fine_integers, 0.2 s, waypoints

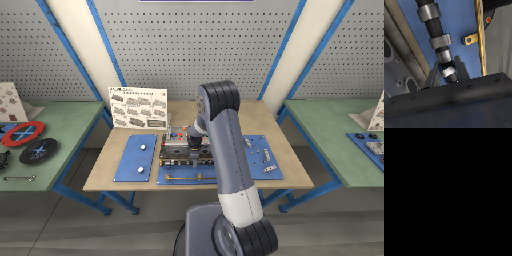R 406 140 41, -25 0 -97, -97 -2 25, 30. Base. Head 0 48. Camera 21 155 778, 67 0 -74, 0 -100 0
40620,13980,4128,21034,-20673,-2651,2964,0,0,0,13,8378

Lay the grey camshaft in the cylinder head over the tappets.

40971,13940,10762,20903,-20780,-2718,0,-1,96,3,3,8366
